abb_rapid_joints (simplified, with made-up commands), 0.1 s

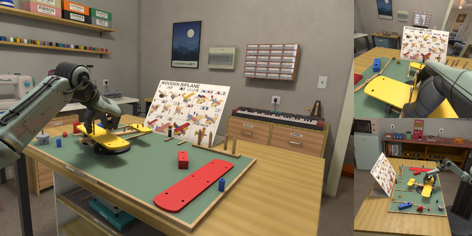R joints 52 -3 129 8 -81 32, 432 -329 103, 45 13 -88, 30 -95 2, 37, tips 19 18 149, 20 95 150, 8 52 89, -14 49 80. Torso joints 665. Base. Camera -401 -254 332, 89 -41 -22, -41 -91 5
MoveAbsJ [51.8,-2.8,129.5,8.0,-81.4,31.9], v10, fine, tool0;
g_MoveTo 36.6;
Set_thumb [19.2,17.7,148.8];
Set_index [19.8,94.7,150.2];
Set_middle [8.1,52.1,89.3];
Set_ring [-13.8,48.8,80.0];
Set_torso [665.4];
Set_base [0.0,0.0,0.0];

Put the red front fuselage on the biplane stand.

MoveAbsJ [52.6,-2.3,130.4,8.5,-82.8,31.5], v40, fine, tool0;
g_MoveTo 36.8;
Set_thumb [19.2,17.4,149.2];
Set_index [19.8,95.0,150.3];
Set_middle [8.1,51.8,89.6];
Set_ring [-13.8,48.6,79.2];
Set_base [-0.1,0.0,0.0];
